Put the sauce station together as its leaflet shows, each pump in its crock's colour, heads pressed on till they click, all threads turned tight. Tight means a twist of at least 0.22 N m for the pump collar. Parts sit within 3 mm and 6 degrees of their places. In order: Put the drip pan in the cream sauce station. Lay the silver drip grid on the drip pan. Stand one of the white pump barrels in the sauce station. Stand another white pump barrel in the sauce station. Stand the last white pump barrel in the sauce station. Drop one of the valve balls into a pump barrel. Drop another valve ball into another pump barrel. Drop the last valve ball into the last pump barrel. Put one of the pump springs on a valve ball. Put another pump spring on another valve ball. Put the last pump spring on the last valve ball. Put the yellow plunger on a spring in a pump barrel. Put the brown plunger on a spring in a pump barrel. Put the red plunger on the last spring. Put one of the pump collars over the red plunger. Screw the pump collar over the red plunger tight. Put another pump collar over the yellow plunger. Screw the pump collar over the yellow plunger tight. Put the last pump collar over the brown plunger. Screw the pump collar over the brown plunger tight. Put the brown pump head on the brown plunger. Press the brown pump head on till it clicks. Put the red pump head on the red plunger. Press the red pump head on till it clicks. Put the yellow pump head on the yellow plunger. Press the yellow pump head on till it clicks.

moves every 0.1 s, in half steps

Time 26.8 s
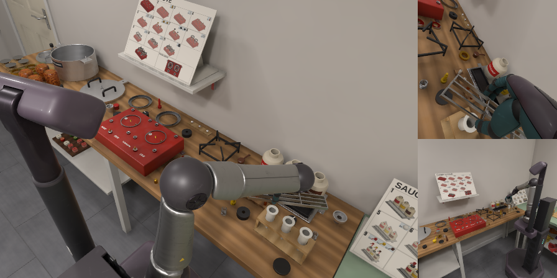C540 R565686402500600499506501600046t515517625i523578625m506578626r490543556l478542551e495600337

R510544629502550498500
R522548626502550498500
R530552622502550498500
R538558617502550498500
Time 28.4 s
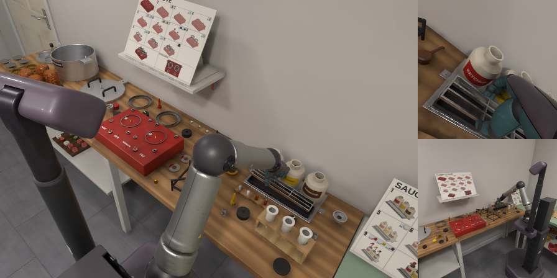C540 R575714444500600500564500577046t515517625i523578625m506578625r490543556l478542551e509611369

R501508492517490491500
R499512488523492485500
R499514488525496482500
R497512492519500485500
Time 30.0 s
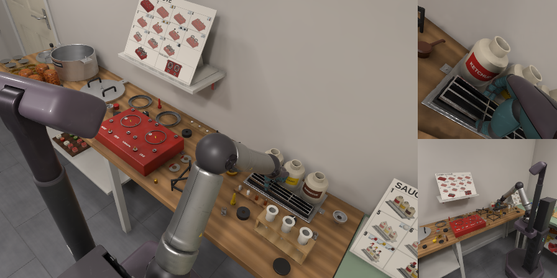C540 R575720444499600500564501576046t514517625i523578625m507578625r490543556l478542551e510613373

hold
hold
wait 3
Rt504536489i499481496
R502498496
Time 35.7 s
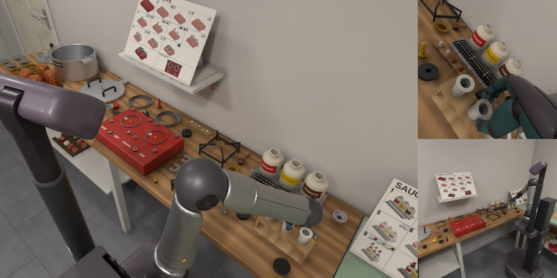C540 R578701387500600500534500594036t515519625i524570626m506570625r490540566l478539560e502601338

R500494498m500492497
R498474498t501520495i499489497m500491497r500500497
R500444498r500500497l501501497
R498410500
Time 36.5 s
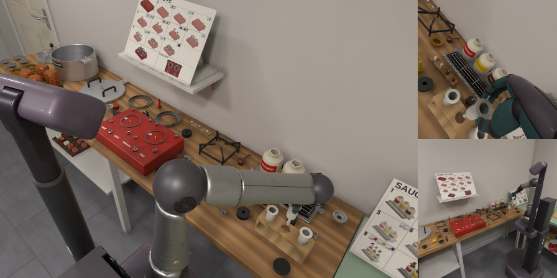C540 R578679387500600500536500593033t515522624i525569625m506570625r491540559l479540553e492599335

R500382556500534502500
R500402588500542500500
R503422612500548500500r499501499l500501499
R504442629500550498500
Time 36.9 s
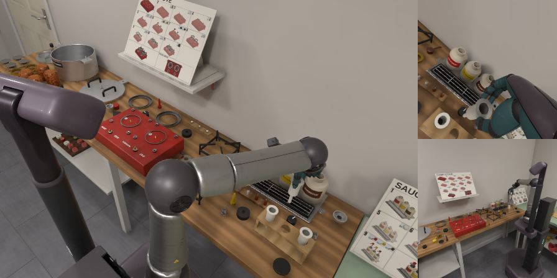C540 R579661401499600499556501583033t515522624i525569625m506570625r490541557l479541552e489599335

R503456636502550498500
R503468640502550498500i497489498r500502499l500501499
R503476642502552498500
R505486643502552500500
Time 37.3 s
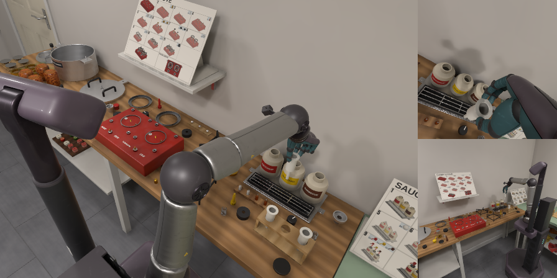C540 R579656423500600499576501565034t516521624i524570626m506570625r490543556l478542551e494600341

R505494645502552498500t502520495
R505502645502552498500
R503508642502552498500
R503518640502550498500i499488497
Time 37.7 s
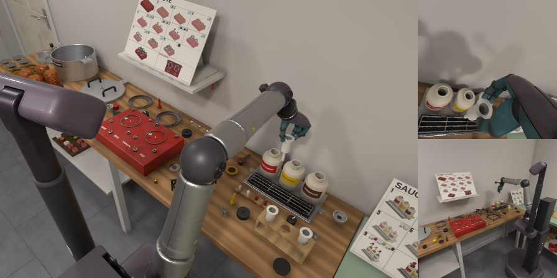C540 R580656446500600499591501541034t516521624i523570626m506570625r490543556l478542551e503605358

R503528636500550498500
R502546626500548500500t502523494i499487496m500490497
R501562608500546500500
R499582572502536500500t502524494
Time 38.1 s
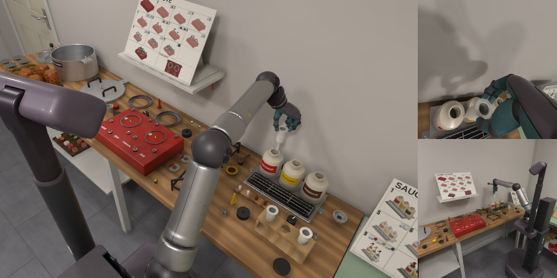C540 R580664466499600499599501516033t516521624i525569625m506569625r490543556l478542551e508617380

R500594538502524498500t503527492i497486496m500489496
R499592512
R500580500
R500554498
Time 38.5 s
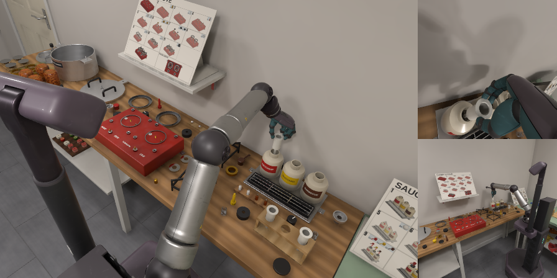C540 R580678469500600500600500509033t516522624i524569625m506569625r490543556l478542551e508622387

hold
hold
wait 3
R502500496
R502502496
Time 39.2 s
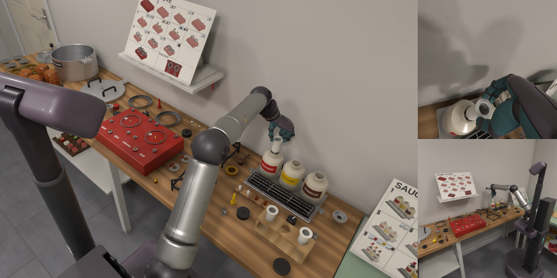C540 R580680469500600500600500509033t516522624i524569625m506569625r490543556l478542551e508623387

R502506496
R500510498
R500514498
R500520498
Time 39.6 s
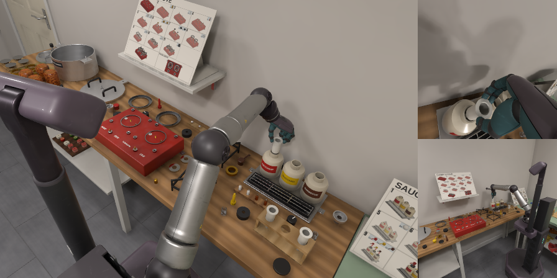C540 R580682469500600500600500509033t516522624i524569625m506569625r490543556l478542551e508623387

R500532496
R500544496
R500556496
R500560498
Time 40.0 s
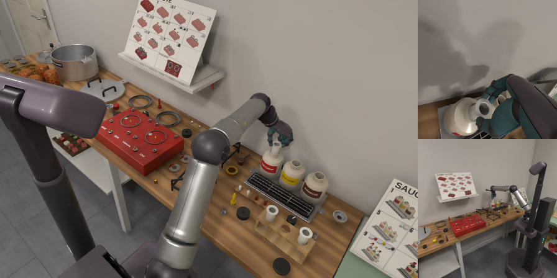C540 R580688469500600500600500509033t516522624i524569625m506569625r490543556l478542551e508623388

R500554496
R500540496
R500522496
hold
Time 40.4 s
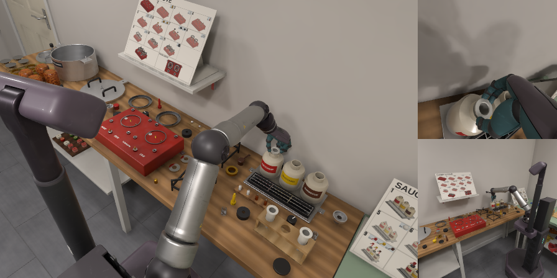C540 R580696469500600500600500509033t516522624i524569625m506569625r490543556l478542551e508625389

hold
hold
hold
Rt501514497i499493498m500494498
Rt500499500i500499500m500499500
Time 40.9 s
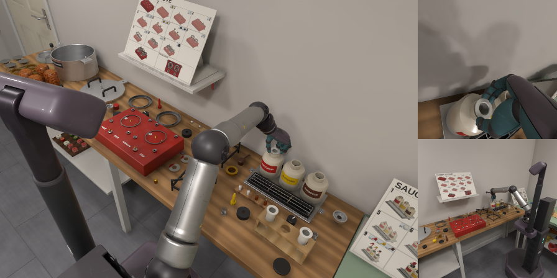C540 R580696469500600500600500509034t516521624i524570625m506570625r490543556l478542551e508625389

Rt500498500i500502500m500502500
Rt500496500i500504500m500504500
Rt500493500i500510500m500510500r500499502l500499501
Rt500493500i500510500m500510500r500497503l501497503
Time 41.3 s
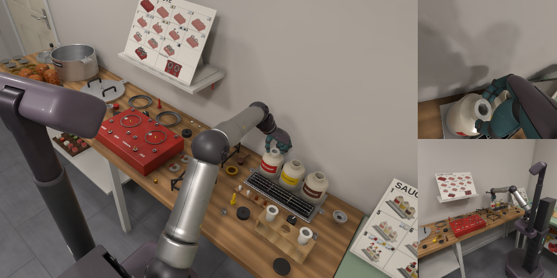C540 R580696469500600500600500509046t515515624i524576626m506576625r490542557l478541551e508625389

Rt500496500i500506500m500506500r500498506l501498505
Rr500499504
R500496496r500500503l500500502
R500480496502502502500r500500502l500500503
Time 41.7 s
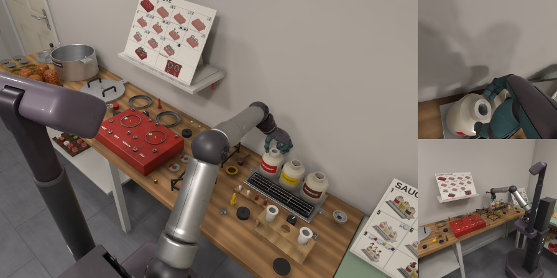C540 R580696469500600500600500509053t515513624i524580626m506580625r490541561l479539556e508625389

R499462488502504502500m500501500r500500502
R493450459500514500500r500500502l500500503
R485452423500524500500r500500502
R475464388500534500500r500500502
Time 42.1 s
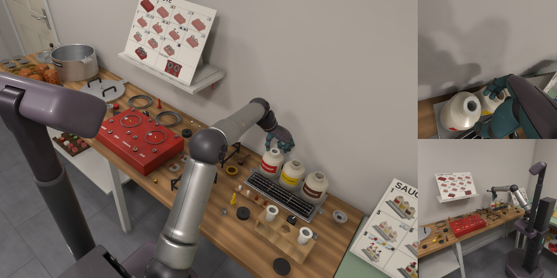C540 R579689463500600501600500501053t515513624i524580626m506581625r490541564l478539559e506621386

R471476366500540500500r500500502l501500501
R470488354498544500500
R470498350498546500500
R470504350498546500500
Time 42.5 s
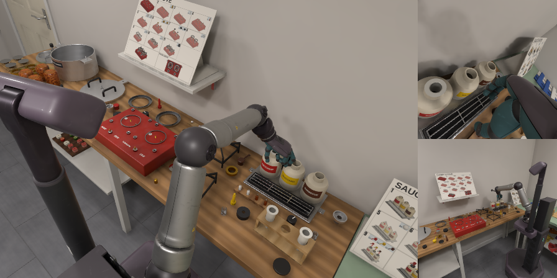C540 R575687443500600501598500481053t515513624i524580626m506581625r490541566l479539560e498612375

R468508348498546500500
R468512348498544500500
R468514348500544502500
R470518350500544502500
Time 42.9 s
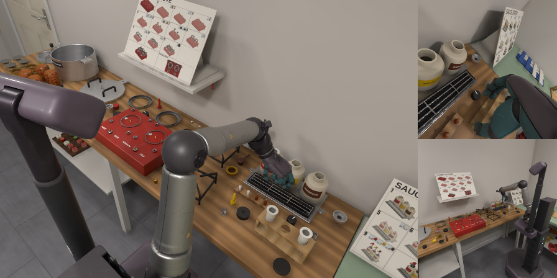C540 R570689417500600501589500455053t515513624i524580626m506581625r490541566l479539560e492605364

R469520358500544502500
R474522378498538500500
R478522404498530500500
R488516439
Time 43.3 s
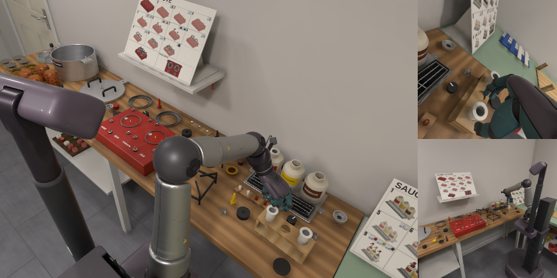C540 R566693399500600500578500438053t515513624i524580626m506581625r490541566l479539560e489602355

R494510468
hold
R498500494500502500500
hold
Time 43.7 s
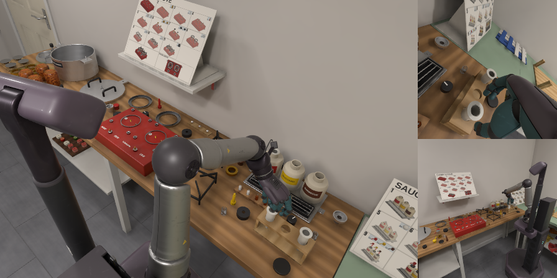C540 R565694396500600500577500436053t515513624i524580626m506581625r490541566l479539560e489602354

hold
R502508502
R504518506
R504530506
R504534504
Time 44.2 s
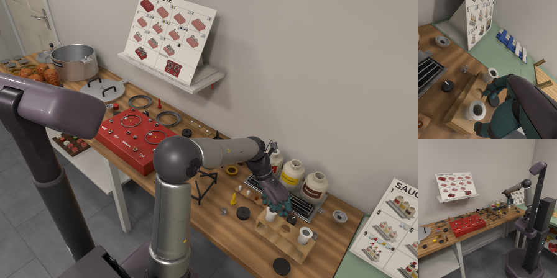C540 R566696397500600500577500436053t515513624i524580626m506581625r490541566l479539560e489602356

R502530502
R500522500t500505500i500495500m500495500
R500514498
Ri500495500
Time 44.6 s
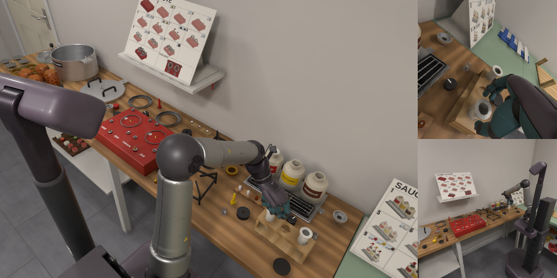C540 R566700398500600500577500436047t515516624i524577626m506578625r490541566l479539560e490603358

Rt500504500i500495500m500495500
Rt500504500i500494500
Ri500494500m500496500
Rt499504500i500494500m500496500
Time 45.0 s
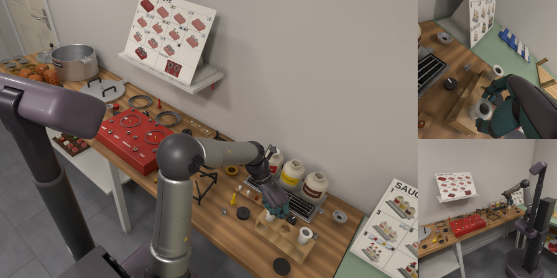C540 R566701398500600500577500436038t515519625i524571626m506573625r490541566l479539560e490603359

R498498498t500499500i499500500m500496501
Rm500496501
Rt500505499i499496499m500499499
Rt501517497i499490498m500495498r500500498l500500498
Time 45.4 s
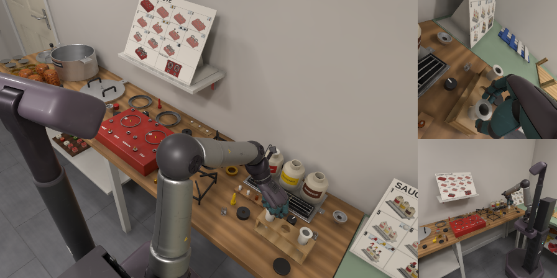C540 R566701398500600500577500436037t515518625i523571626m506570626r490541566l479539560e490603359

R500494498t501518496r500500497
R500474498t501519496i499490498m500493498l501500497
R500446496t502519495i499489497m500493497r500500497
R500410496t502518496i499488497r500500497l501500497
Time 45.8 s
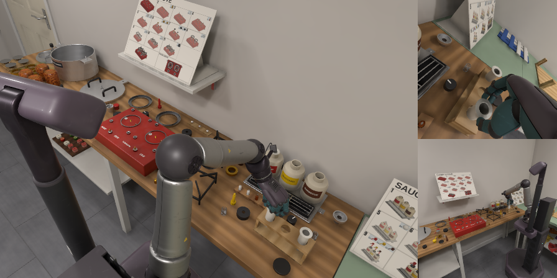C540 R566698398500600500577500436034t515521624i524570626m506570625r490540563l479539557e490603357

R500386496
R500380498r500500497l500500498
R502390500t502520496i498488497m499493498l500500498
R507414511500494502500t502522495i498487497m499491498r499501497l500500498
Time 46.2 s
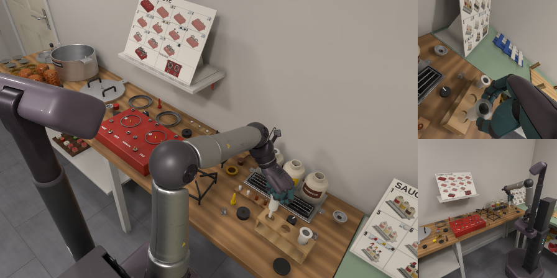C540 R566680398500600500577500436034t515521624i524570626m506569625r491540559l479539554e488601350

R518436527500486502500t503525493i498485496m499490497l500501498
R536454557500474500500t503526493
R555464584500464500500t503522494i498486496m500491497r500501498l500501499
R565470605500456500500t502518496i498488497m500493498l500501499
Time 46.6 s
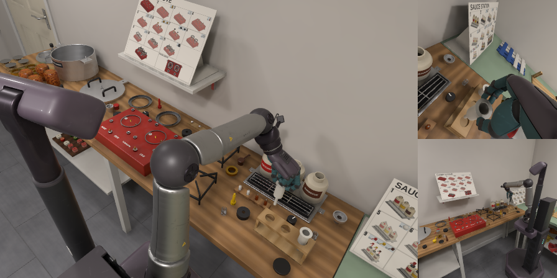C540 R571671405499600500583500445033t515522624i524570626m506569625r490541557l479540552e489601353

R573474615500452500500r500501499
R574478617500452500500t502521495i498487497m500492497r500502499l500501499
R574482619502452498500t502523494i498486497m500491497
R574484619502450498500t503526493i498484496m500490496
